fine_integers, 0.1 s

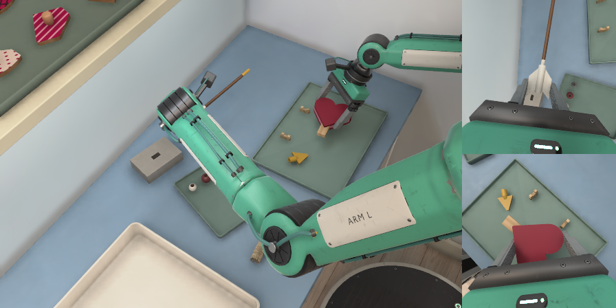R 472 -240 67, 29 34 -89, 81 -58 4, 93. L 707 66 184, 36 -48 -80, -88 11 -46, 45. Base. Camera 176 633 1033, 36 -50 -79, -83 -55 -3
47227,-23970,6698,-25700,-13422,-6370,9342,70703,6606,18377,18366,-23223,9886,4515,0,0,0

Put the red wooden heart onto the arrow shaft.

51719,-23933,10035,-23510,-17534,-6243,8348,70751,6594,18339,18363,-23213,9885,3517,15,-10,-2
